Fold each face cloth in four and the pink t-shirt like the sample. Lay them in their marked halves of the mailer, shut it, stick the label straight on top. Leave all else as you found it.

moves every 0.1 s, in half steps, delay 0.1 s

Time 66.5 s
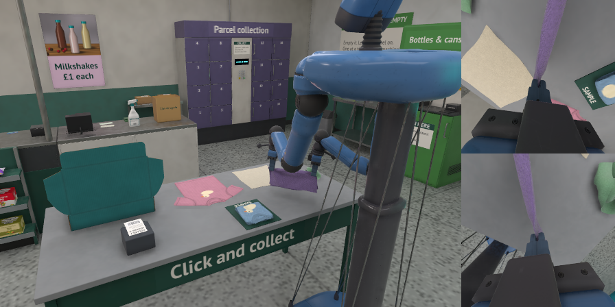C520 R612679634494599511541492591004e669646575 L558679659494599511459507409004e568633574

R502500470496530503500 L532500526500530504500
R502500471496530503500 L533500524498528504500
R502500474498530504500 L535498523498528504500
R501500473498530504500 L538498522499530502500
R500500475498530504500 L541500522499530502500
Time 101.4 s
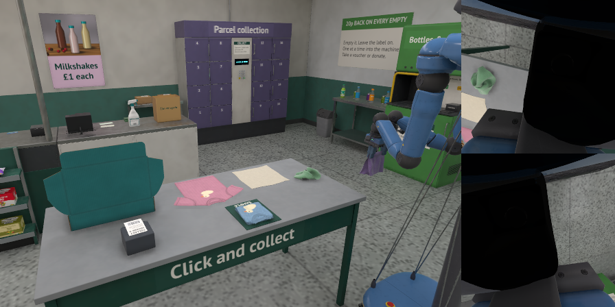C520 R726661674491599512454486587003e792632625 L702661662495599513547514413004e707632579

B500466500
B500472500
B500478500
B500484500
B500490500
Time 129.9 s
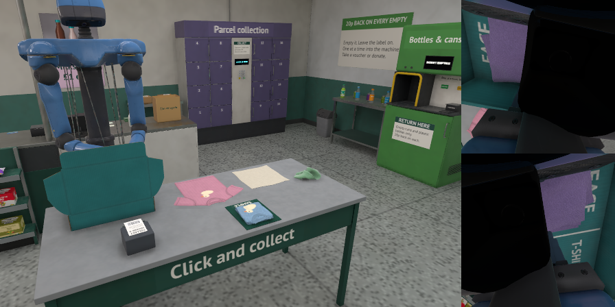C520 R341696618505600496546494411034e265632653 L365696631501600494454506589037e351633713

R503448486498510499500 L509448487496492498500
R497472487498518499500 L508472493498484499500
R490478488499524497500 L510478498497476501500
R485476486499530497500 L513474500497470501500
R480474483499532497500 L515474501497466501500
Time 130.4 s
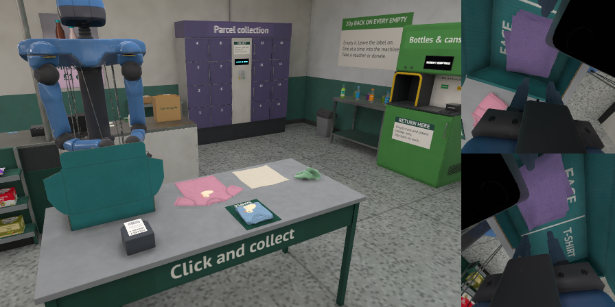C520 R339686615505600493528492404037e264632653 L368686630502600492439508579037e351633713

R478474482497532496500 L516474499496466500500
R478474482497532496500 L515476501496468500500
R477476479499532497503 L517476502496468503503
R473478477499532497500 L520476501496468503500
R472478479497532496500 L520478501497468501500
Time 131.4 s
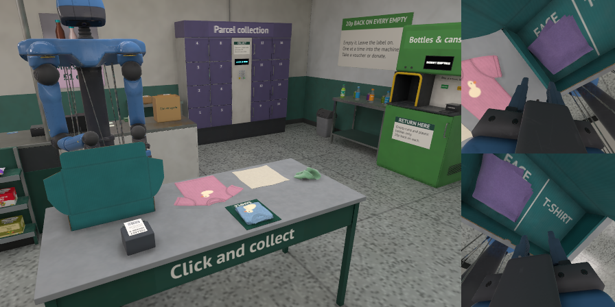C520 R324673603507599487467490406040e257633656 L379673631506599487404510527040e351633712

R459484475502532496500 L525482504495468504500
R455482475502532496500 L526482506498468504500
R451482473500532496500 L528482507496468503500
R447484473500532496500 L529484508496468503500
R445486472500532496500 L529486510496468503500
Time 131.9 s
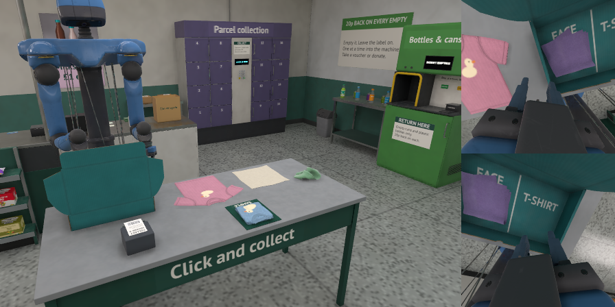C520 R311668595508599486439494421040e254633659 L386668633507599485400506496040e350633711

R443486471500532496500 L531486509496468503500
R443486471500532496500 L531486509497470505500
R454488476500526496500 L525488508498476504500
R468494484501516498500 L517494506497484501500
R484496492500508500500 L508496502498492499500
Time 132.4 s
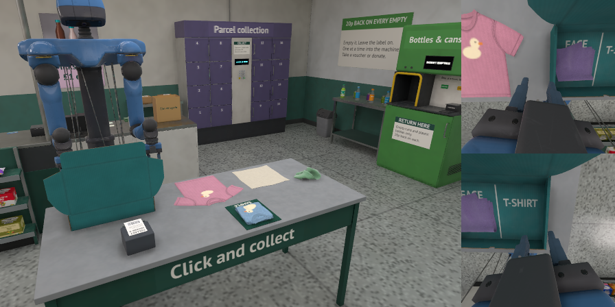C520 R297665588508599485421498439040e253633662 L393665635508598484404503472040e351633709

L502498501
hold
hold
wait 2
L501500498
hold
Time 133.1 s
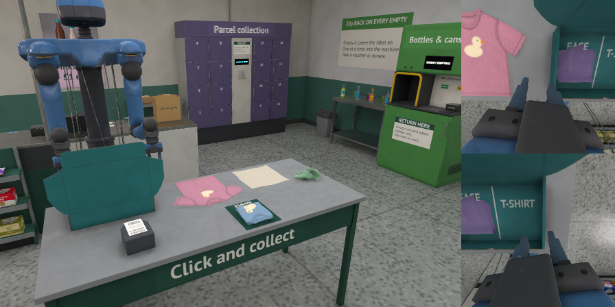C520 R297665588508599485420497440040e254633662 L394665635508598484404503471040e351633709

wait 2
B500501500
B500503500
B500507500
B500511500
B500515500
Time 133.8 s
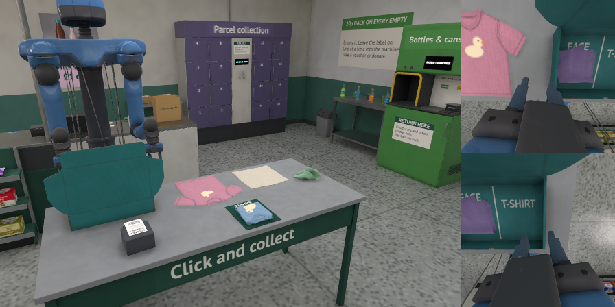C520 R298665589508599485420497440040e256633663 L395665635508598484404504471040e353633710

B500518500
B500521500
B500525500
B501528500
B501531499
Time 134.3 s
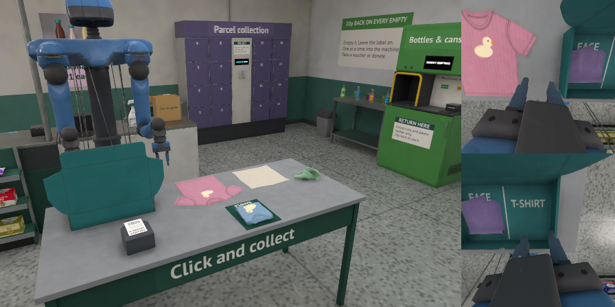C520 R309665594508599485420497440040e267633669 L406665641508598484404503471040e364633716

B500534499
B500538500
B500540500
B500543500
B500545500
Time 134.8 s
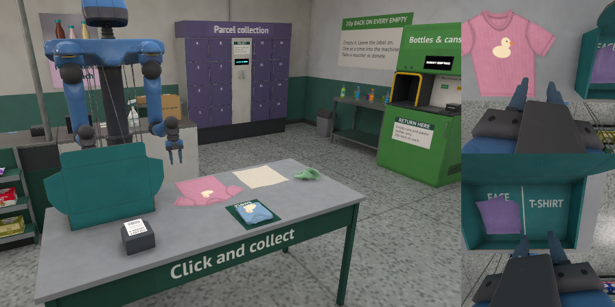C520 R327665603508599485420497440040e286633679 L424665650508598484404503471040e383633726

B501548500
B501550499
B501552499
R502500501 B500553500
B500555500
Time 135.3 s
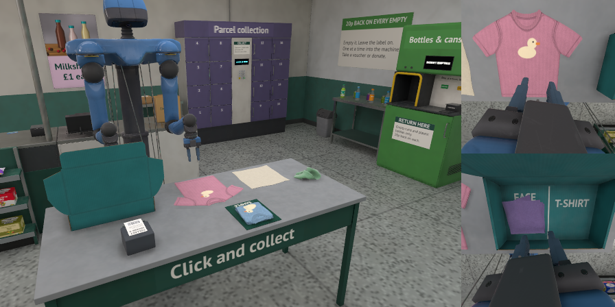C520 R352665615508599485420497440040e311633691 L449665662508598484404503471040e409633738

B500557500
B501559500
B501559500
B501560499
B500561499
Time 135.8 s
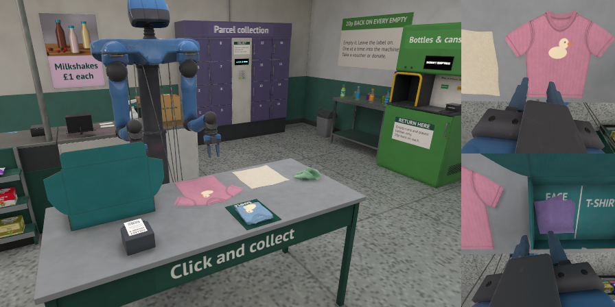C520 R378665629508598485420497440040e335633703 L475665675508598484404503471040e432633749

B500561500
B501561500
B501561499
B501562499
B500561500
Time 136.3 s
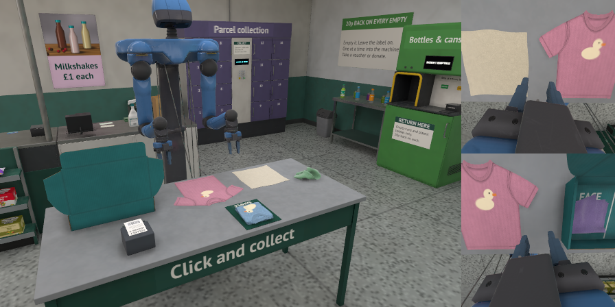C520 R411665645508598485420497440040e371633721 L508665691508598484404503471040e469633768

B500560500
B500559500
B501559500
B501557499
B501556499
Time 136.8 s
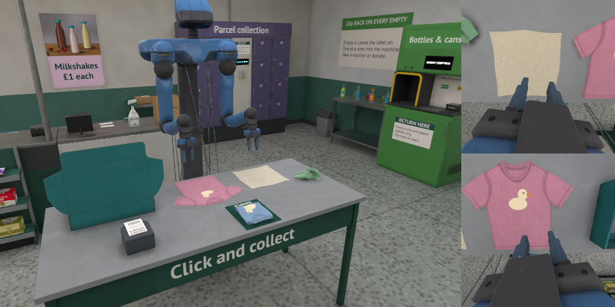C520 R441665660508598485420497440040e401633736 L538665706508598484404503471040e498633782

B500554500
B500552500
B500549500
B501547500
B501546500
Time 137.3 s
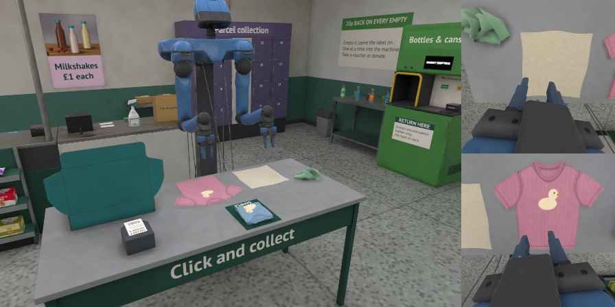C520 R467665673508599485420497440040e426633748 L564665719508598484404503471040e524633795

B501543499
B500540499
B500537500
B500535500
B500532500
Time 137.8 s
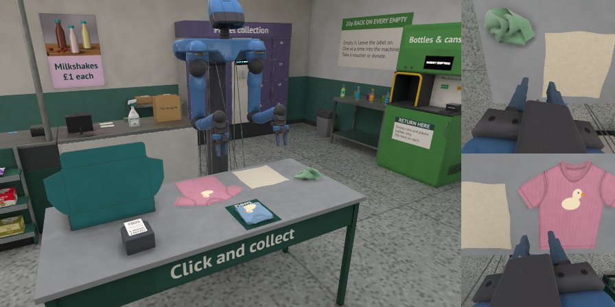C520 R487665683508599485420497441040e446633758 L585665729508598484404503472040e544633804

B500528500
B500524500
B501521500
B501518500
B500514500
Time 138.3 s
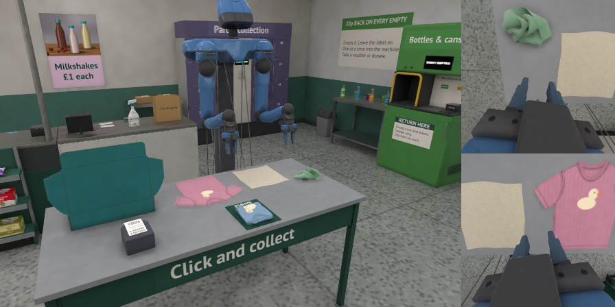C520 R499665689508598485420497441040e456633763 L596665734508598484404503472040e554633809

B500511500
B500507500
B500504500
hold
hold
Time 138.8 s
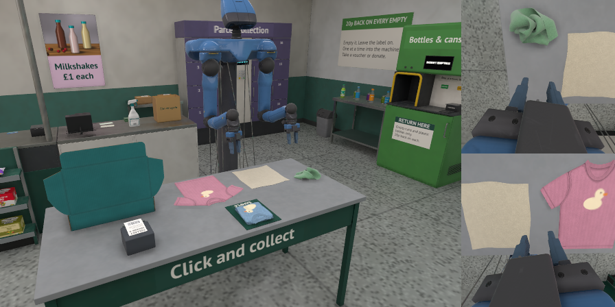C520 R504665691508599485420497441040e461633765 L601665737508598484404503472040e559633812

hold
L500500500
hold
hold
hold
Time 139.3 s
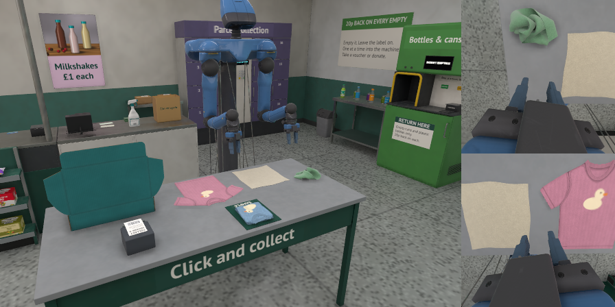C520 R504665691508599485420497441040e461633765 L601665737508598484404503472040e559633812

hold
hold
R500506500 L500506500
R500518500e500518500 L500518500e500518500
R500532500e501536498 L500532500e501536498
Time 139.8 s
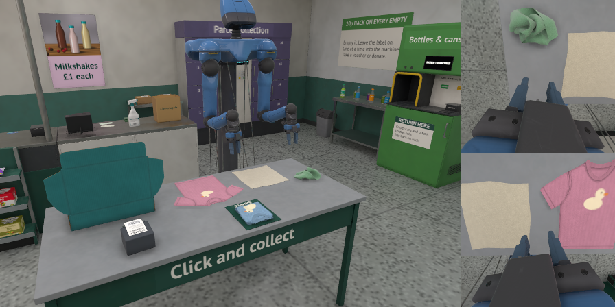C520 R504667691508599485420497441040e461634766 L601667737508598484404503472040e559634812

R500536500e501542498 L500536500e501542498
R500528500e501532498 L500528500e501532498
R500514500e500518500 L500514500e500518500
hold
hold
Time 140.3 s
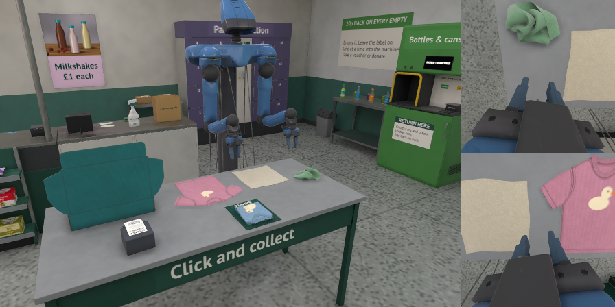C520 R504673691508598485420497441040e461641765 L601673737508598484404503472040e559641812

hold
hold
R509506518502502501500 L487504480502498501500
R518510536502504501500 L472510457504496502500
R527516549504504502500 L461514440504496502500
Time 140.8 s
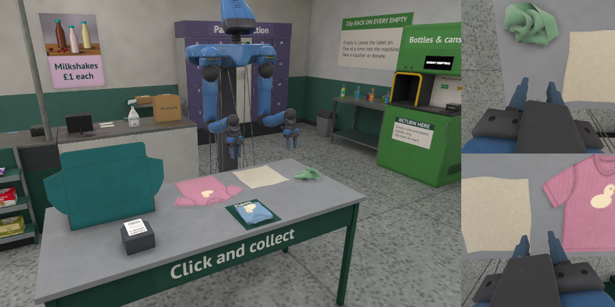C520 R505674694507599485419497441040e460641766 L599674734508599485404503471040e559641811

R531522558506506501500 L454518430503494504500
R534526562506506501500 L452524427503494504500
R532528561504506500500 L451528428503494504500
R532530556504506500500 L450530430503494504500
R531532554506506501500 L449532432504494504500
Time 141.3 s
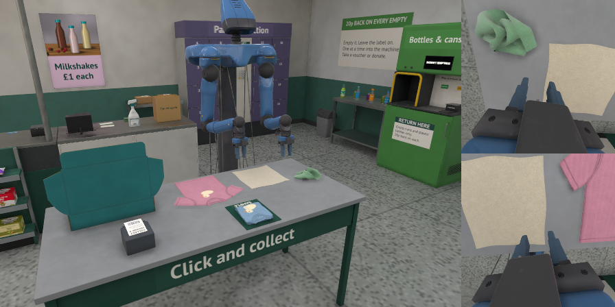C520 R515681711505599489416498446040e454640770 L585681713506599490406502465040e564640795

R532534552506508501500 L452534436504494504500
R531536549506508501500 L453534438503494504500
R530538546506506501500 L453536438503494504500
R532540543506506501500 L452540440503496504500
R531544540506506501500 L453544443504496504500
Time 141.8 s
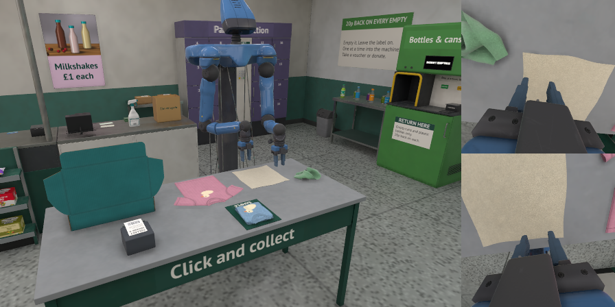C520 R523691723503600494413499452040e452640767 L573691697504600494408501460040e563637782

R530548539505504503500 L453548447504496504500
R529552537505504503500 L453552447505498503500
R526552533506506501500 L455554451505498503500
R521544526506506501500 L465544462503498504500
R514532516 L476534477
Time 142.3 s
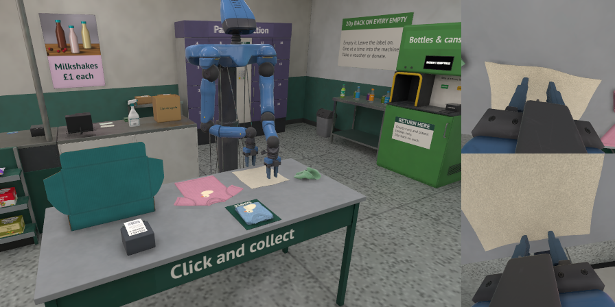C520 R531706734500600499410499457040e457641763 L559706682501600500410500457040e560627759

R507526508 L487528489502500501500
R502524505 L496524498
R501518503 L502518501
R500512500 L502512501
R501508498 L500508500
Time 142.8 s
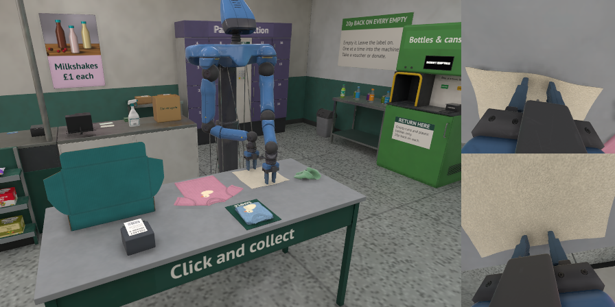C520 R532711735500600499410500457040e458641763 L558711680500600501410501457040e559623754

R500506500 L500504500
L500502500
R498502499502500501500
hold
hold
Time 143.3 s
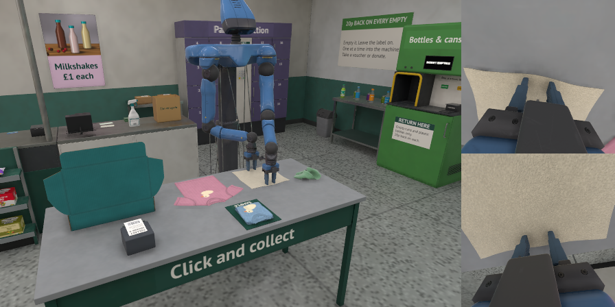C520 R532712735500600500410500457040e458641762 L558712680500600500410500457040e559623754

hold
R500502500500500500492 L499502502500500500492
hold
hold
hold
hold
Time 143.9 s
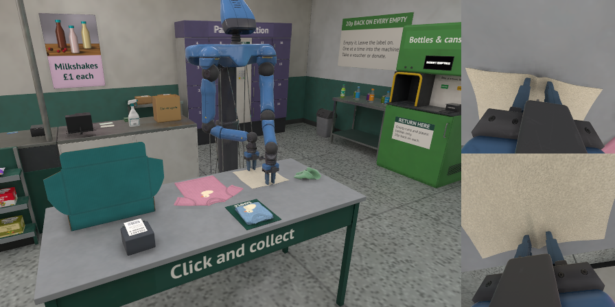C520 R532712735500600500410500457032e458641762 L558712680500600500410500457032e559623754

hold
R498502499500500500495 L502502501500500500495
hold
hold
hold
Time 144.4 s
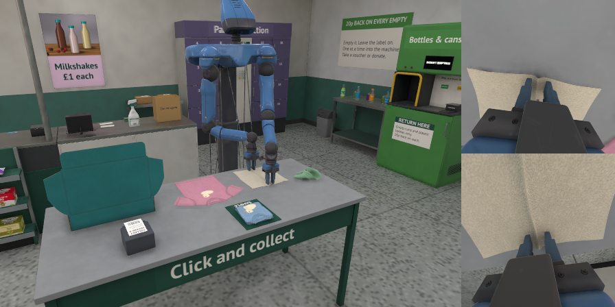C520 R532712735500600500410500457027e458641762 L558712680500600500410500457027e559623754

R500504500500500500493 L500502500500500500494
hold
hold
hold
R498504499500500500495 L500502500502500501494
hold
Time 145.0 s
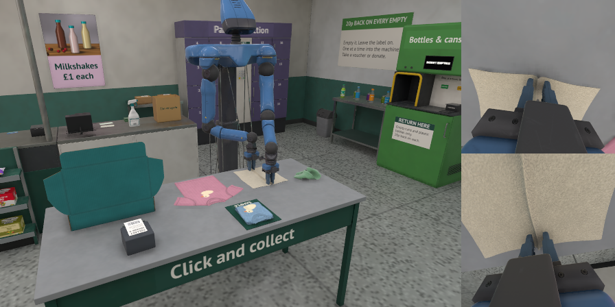C520 R532712735500600500410500457016e458641762 L558712680500600500410500457015e559623754

L501504503500500500500
hold
hold
R499504502499500502492 L500502500500500500492
hold
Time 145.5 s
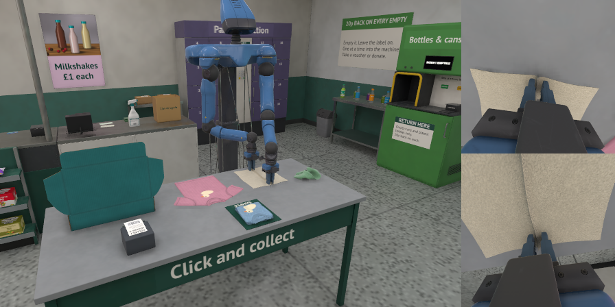C520 R532712735500600500410500457006e458641762 L558712680500600500410500457004e559623754

L502504501502500501503
R498504499
hold
hold
R498504499500500500495 L500504500500500500495
hold
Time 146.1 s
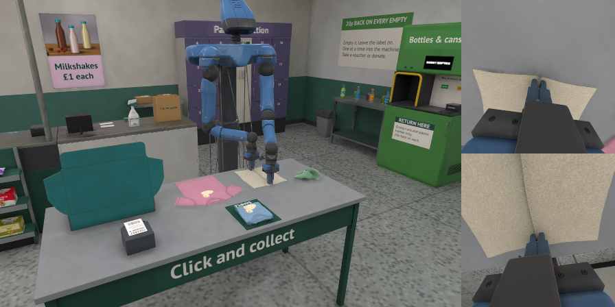C520 R532712735500600500410500457005e458641762 L558712680500600500410500457005e559623754

hold
hold
hold
hold
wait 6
R498490499 L499490502
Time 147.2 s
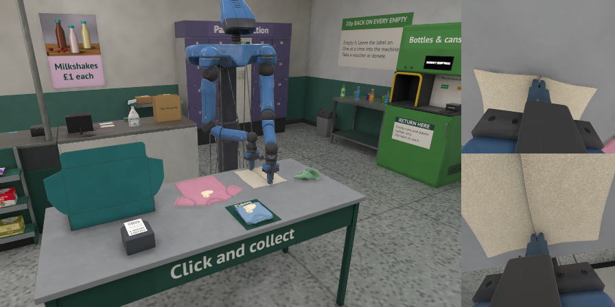C520 R532712735500600500410500457002e458641762 L558712680500600500410500457002e559623754

R496474498 L497472501
R493458496498498499500 L495456497498500499500
R489446495 L492446494
R486444493496500498500 L487444494496498498500
R482444491496500498500 L483444489
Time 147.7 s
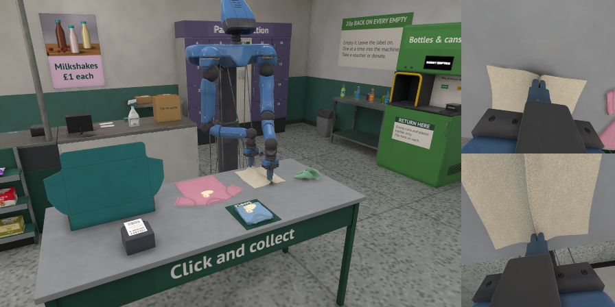C520 R530702734501600499410500457002e455641764 L556702679500600499410500457002e559626759

R478442487496500498500 L479444487497500496500
R473440482494498499500 L477440484496500496500
R464436478492498498500 L466434479493498496500
R455432473493498496500 L457430474493498496500
R452438471493498496500 L455436473493498496500
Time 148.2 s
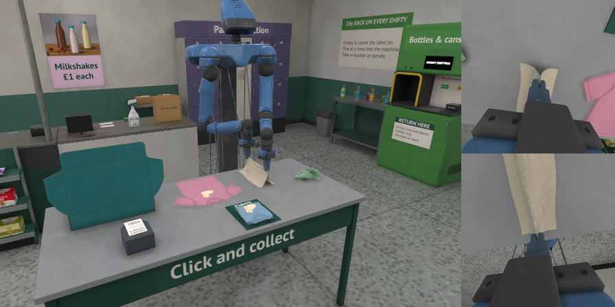C520 R522685729504600494410500456002e449639768 L549685675503600494410500456002e555625758

R453448474492498498500 L458448472493498496500
R465470480 L467470481
R478488487 L479488487498500499500
R488500492 L490502493
R495508497 L496508496
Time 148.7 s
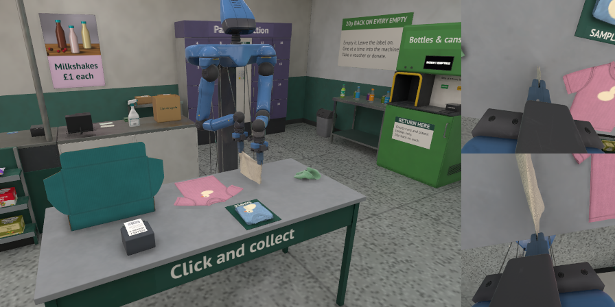C520 R513675723505599490411500455002e446638772 L540675670506599490411501455002e551623754

R504518502 L504516502
R513526506 L512524508
R519530512502500501500 L520530510501500503500
R524532514 L525532513
R529528514502500501500 L529530514504500502500
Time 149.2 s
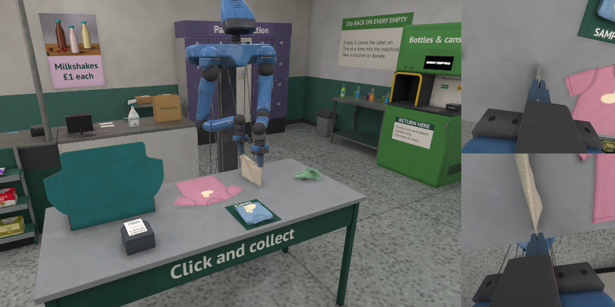C520 R515682725504599490411500455002e446639771 L543682671505599490411500455002e553624756

R530522515504500502500 L529524514
R532520516504500500500 L532520516504500502500
R532520516504500500500 L533520519
R534522517504500502500 L534522517504500502500
R535524520504500502500 L534526517
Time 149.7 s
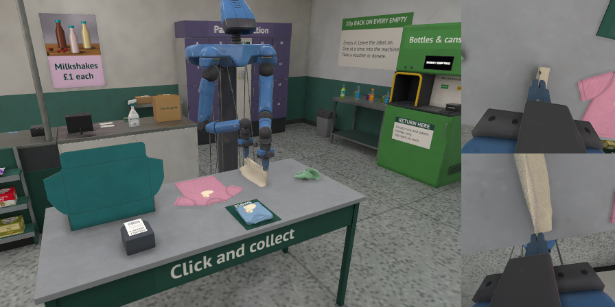C520 R523688728503600493411500455002e450640767 L551688675503600493411500455002e556626758

R536528518504500502500 L536530518504500502500
R536532518504500502500 L535532520504500502500
R536532518504500500500 L536532518504500500500
R534530517 L534532517
R530530517502500501500 L532530516502500501500
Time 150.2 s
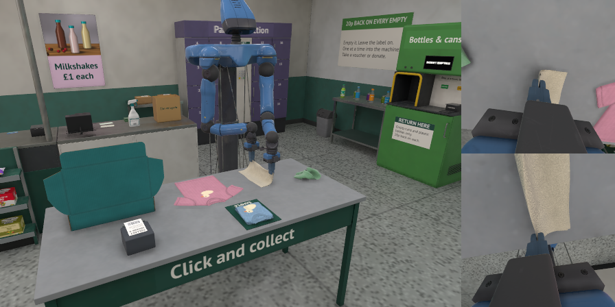C520 R534697734501600497411500455002e458641762 L561697680502600497411500455002e561628761

R528528516502500501500 L528526516
R529526514 L527526513502500501500
R527524513503500499500 L527526513
R525524512 L525524512
R523524512502500501500 L524524514502500501500
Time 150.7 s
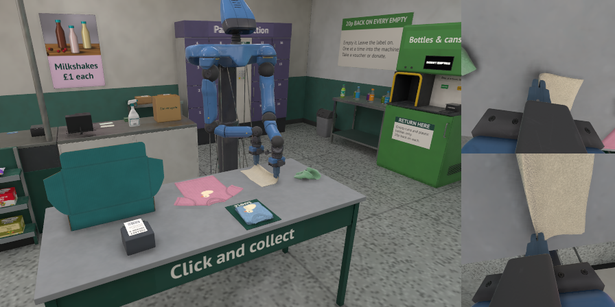C520 R542705738501600498411500455002e465641760 L569705684501600498411500455002e564629763

R522524513 L523524512
R521522511502500501500 L521522511502500501500
R516518508 L516518508
R513512506 L511512505
R504508504 L505506503
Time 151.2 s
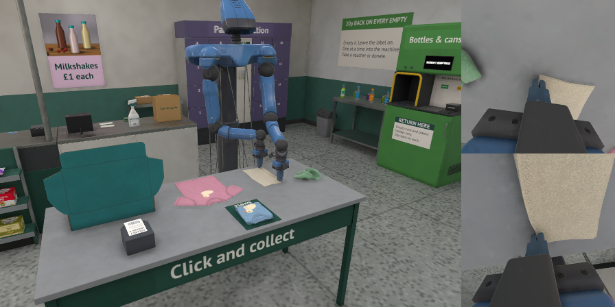C520 R547710741500600499411499455002e471641759 L575711687500600500411500455002e566629763

hold
hold
hold
R500500500502500501512 L502500501501500503512
R502500501503500499528 L504500502500500504528
R505498503 L507498504497500505500
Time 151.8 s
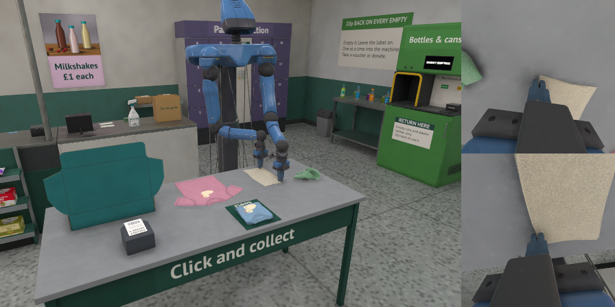C520 R548711741500600500411500455002e471641759 L575711687499600500411499455002e566629763

R509496504502500496538 L511496505496500507538
R513492506503500495500 L513492506496500507500
R511488505504500493529 L513488509496500507519
R507482504503500490500 L513482509496500509500
R502480501504498491503 L514478507496500507500
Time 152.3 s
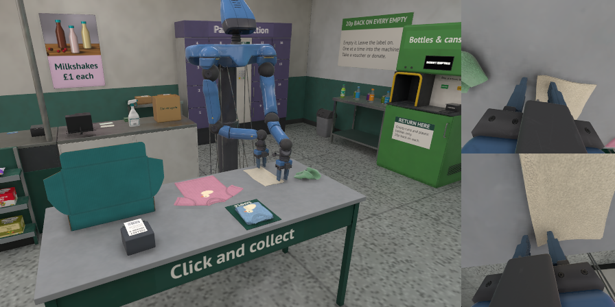C520 R550709742505600503411505455044e470641759 L578709689492600496411491455044e569631768

R495482497503492495500 L513482511496508503500
R490484493499484497505 L511486514498516499507
R486482488498476499500 L508484520498524499500
R480480486497472501504 L509482522497530496504
R479484485497470501500 L508484524497532496500
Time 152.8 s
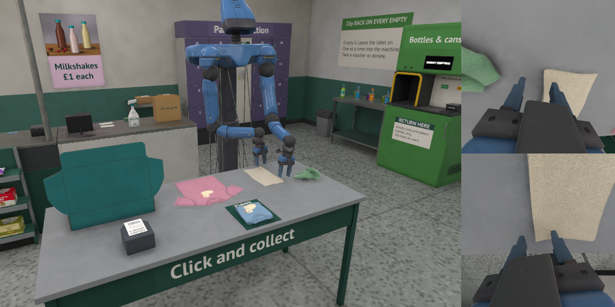C520 R548704740508600504419509443056e466641760 L581704693490599495406488469055e569634773

R479486483496470498500 L504486522499532497500
R479490480498470499500 L500488518499532497500
R476494477497470501500 L496492518497530496500
R476494472497470501500 L494496517496530498500
R475496470498470499503 L493496519498532499504
